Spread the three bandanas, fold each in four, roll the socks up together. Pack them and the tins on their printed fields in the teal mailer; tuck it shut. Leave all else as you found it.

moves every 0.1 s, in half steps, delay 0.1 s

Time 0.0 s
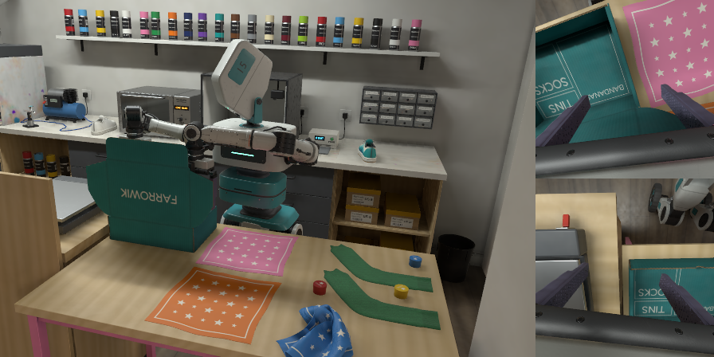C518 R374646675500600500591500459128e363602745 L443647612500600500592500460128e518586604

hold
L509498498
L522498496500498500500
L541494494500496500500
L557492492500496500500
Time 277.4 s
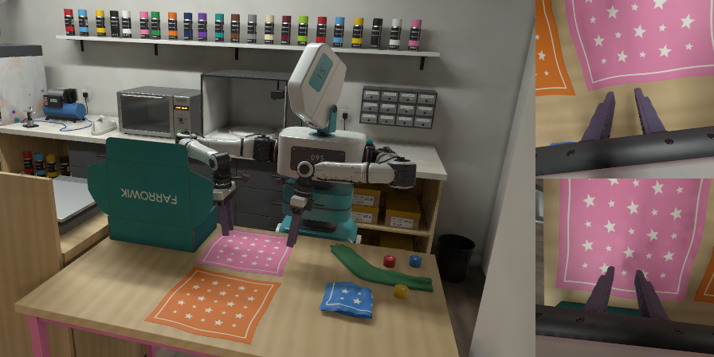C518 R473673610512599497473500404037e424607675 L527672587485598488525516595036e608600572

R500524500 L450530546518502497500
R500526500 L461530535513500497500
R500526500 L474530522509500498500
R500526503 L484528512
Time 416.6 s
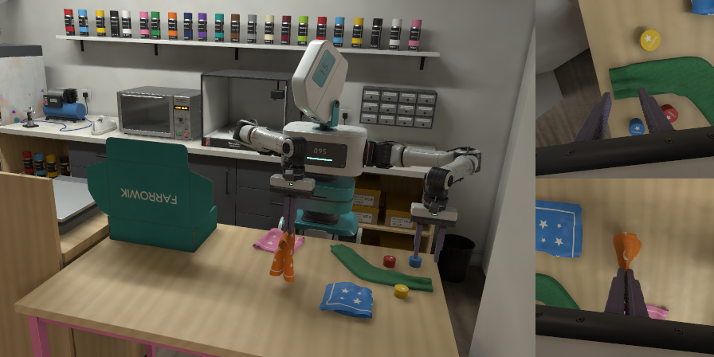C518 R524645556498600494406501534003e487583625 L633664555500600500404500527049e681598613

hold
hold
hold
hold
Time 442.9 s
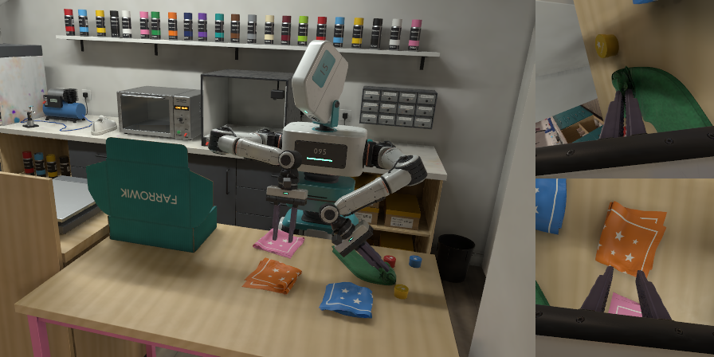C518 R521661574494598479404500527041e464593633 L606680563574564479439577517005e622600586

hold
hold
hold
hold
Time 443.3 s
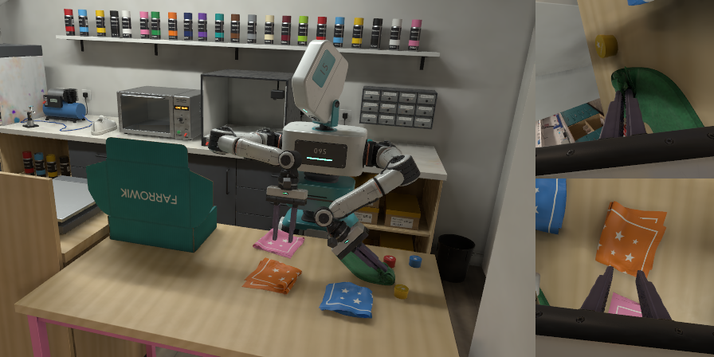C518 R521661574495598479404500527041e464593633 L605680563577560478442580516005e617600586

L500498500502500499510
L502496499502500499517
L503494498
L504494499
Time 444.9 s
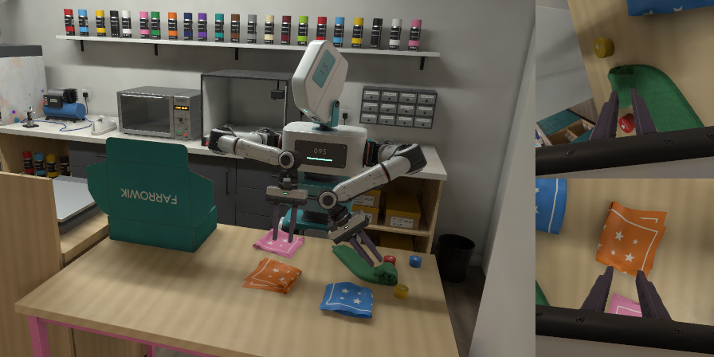C518 R521661574495598479404500527041e464593633 L598673565563575483428566521026e621591587

L507474500509500531500
L508476497510500533504
L510484497510498533500
L516492498510498533504
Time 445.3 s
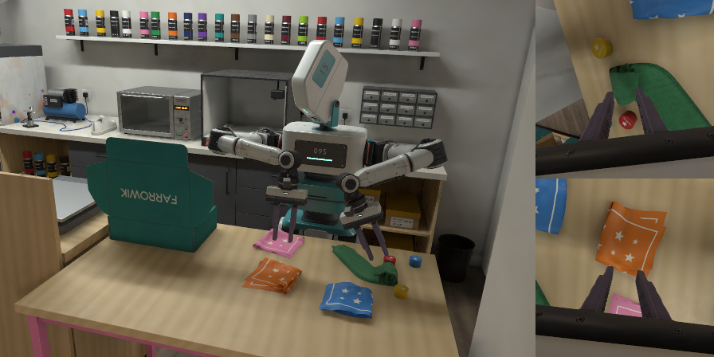C518 R520661574495598479404500527041e464593633 L600667564542590488414544525039e639587590

L520498497508500534500
L522500496508500534503
L524502495510500533500
L522504496510500533504
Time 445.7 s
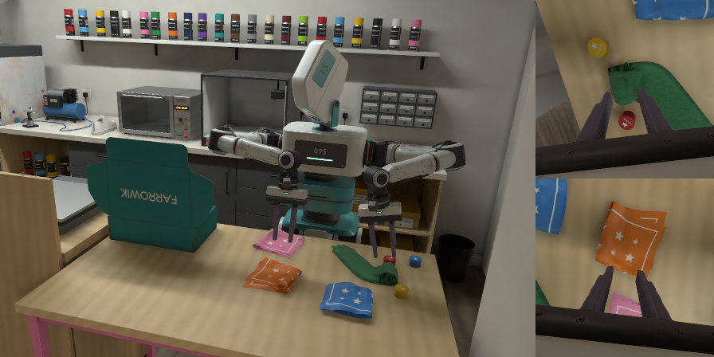C518 R521661574495598479404500527041e464593633 L604667563518598495405518527046e658590597

L520504497509500528500
L518502497508500524500
L513502497506500518500
L509502498503500513500
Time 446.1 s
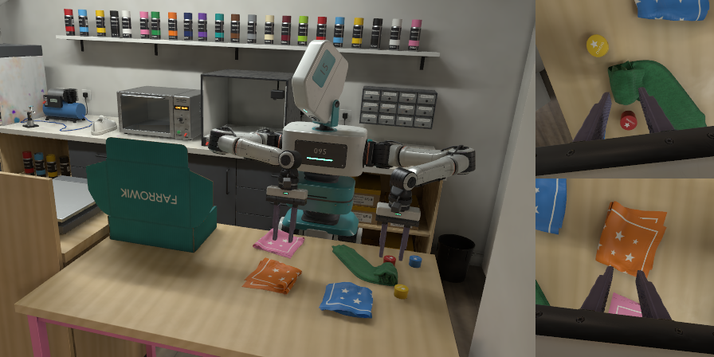C518 R521661574495598479404500527041e464593633 L609668563497600502404496527050e671595604

L504500499500500507500
hold
L500500500
hold
L500502500
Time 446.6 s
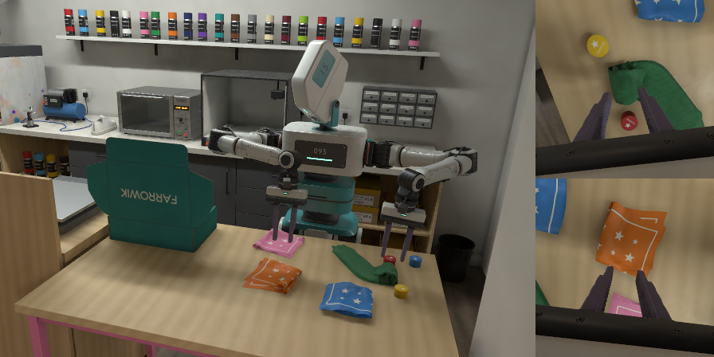C518 R520661574495598479404500527041e464593633 L609668562492600502404492527050e674597607

L502508499501500502500
L504516499502498503495
L507526500503498508500
L509534498502500509492
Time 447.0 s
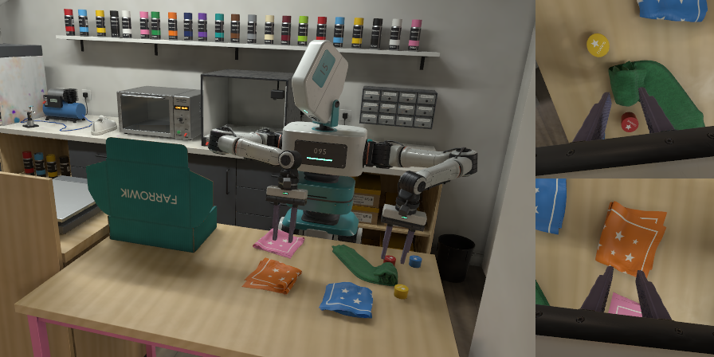C518 R521661574495598479404500527041e464593633 L610670562490599503404490527050e675598607

L510538497502500509500
L508536497502500506500
L504530499501500504500
L502524499500500503500e500500500
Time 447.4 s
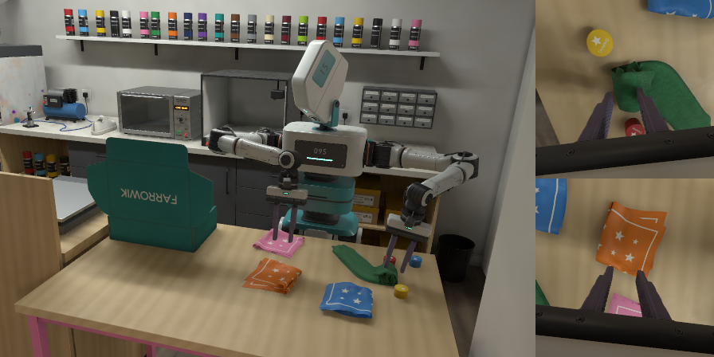C518 R521661574495598479404500527041e464593633 L612678562484599505405484526042e677601609

L500520500
L500518500
L500518500
L500516500
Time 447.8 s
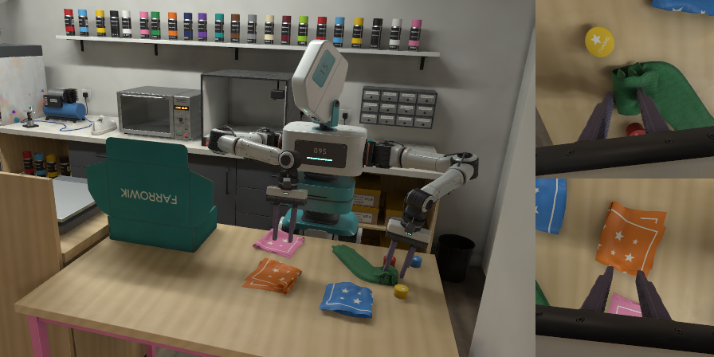C518 R520661574495598479404500527041e464593633 L612683562484599505405483526042e677602609

L500514500
L500510500
hold
hold
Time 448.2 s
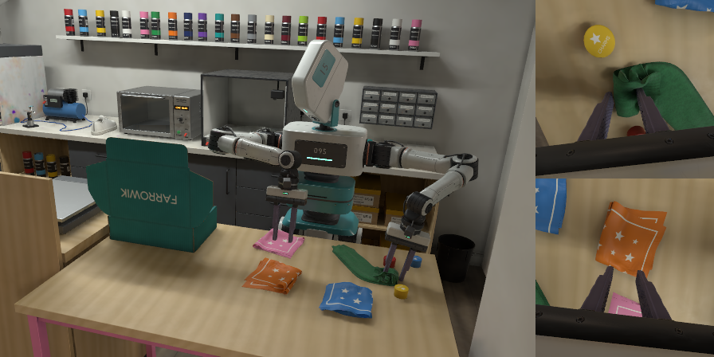C518 R521661574495598479404500527041e464593633 L612685562483599505405483526042e677603608

hold
L501504502
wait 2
L501504502
L498504501502500499492
L497504502
L497502502500500500484
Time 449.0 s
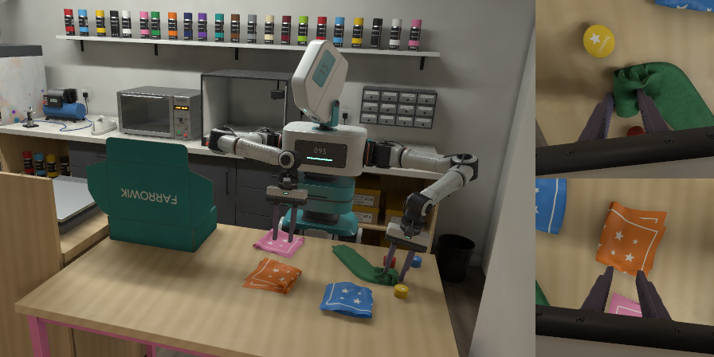C518 R521661574495598479404500527041e464593633 L611685562483598505405483526042e677603608

L497502502
L497504502502500499490
L495504504
L494506502502500499490
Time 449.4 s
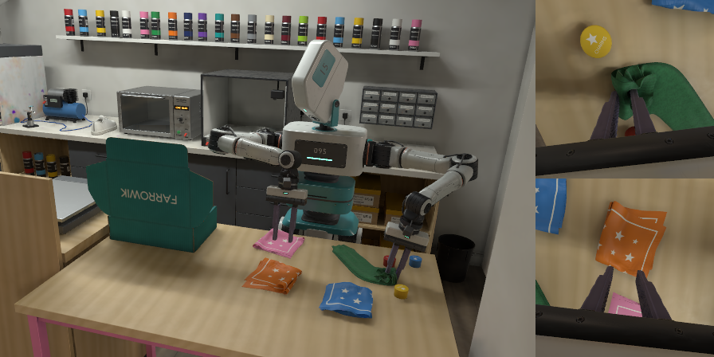C518 R521661574495598479404500527041e464593633 L611685562483598505405482526021e677603608

L491506504500500500490
L492506503500498500494
L497506502500500500494
hold
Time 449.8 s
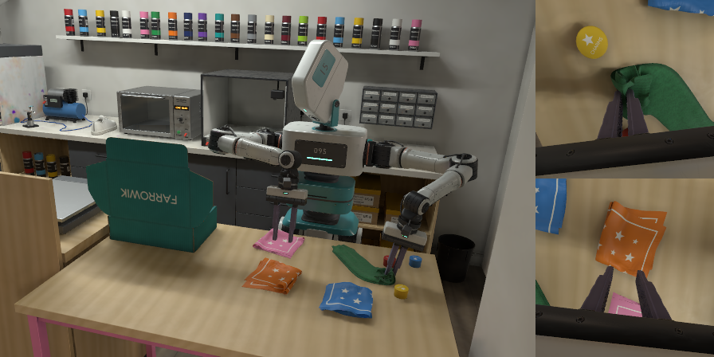C518 R521661574495598479404500527041e464593633 L609685562483598505405482526009e676603608

L498506501502500499500
hold
hold
L500506503
L501506502500500500505
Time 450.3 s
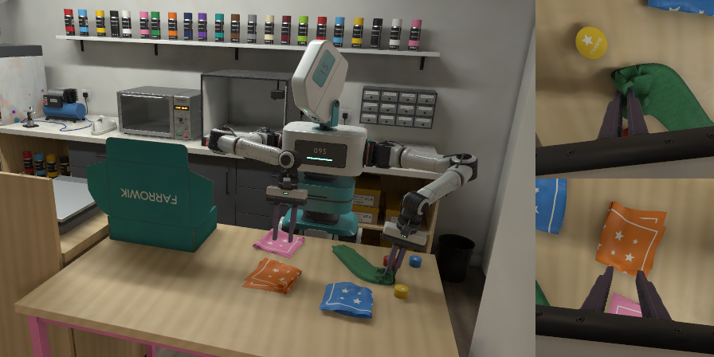C518 R521661574495598479404500527041e464593633 L609685562483598505405483526009e676603607

L504506502
L508506501500502500521
L512504499
L512500499502500499520
